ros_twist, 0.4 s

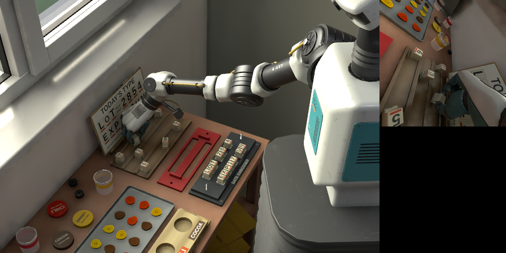R 496 -510 36, 16 -20 -97, 79 62 0, 8, tips 15 29 125, 15 60 126, 6 44 74, -10 40 66, -22 39 59. Base. Camera 333 821 1275, -1 -74 -67, -100 2 -1

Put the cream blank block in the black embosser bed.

twist: {linear: {x: -0.006, y: 0.004, z: 0.091}, angular: {x: 0.01, y: 0.00, z: -0.02}}
gripper: {position: 0.000}
thumb: {thumb_x: 0.000, thumb_y: 0.023, thumb_z: -0.008}
index: {index_x: 0.003, index_y: -0.019, index_z: -0.007}
middle: {middle_x: -0.001, middle_y: 0.002, middle_z: -0.012}
ring: {ring_x: 0.000, ring_y: 0.000, ring_z: -0.011}
little: {little_x: 0.004, little_y: -0.001, little_z: -0.009}
cmd_vel: {linear: {x: 0.000, y: 0.000}, angular: {z: 0.000}}
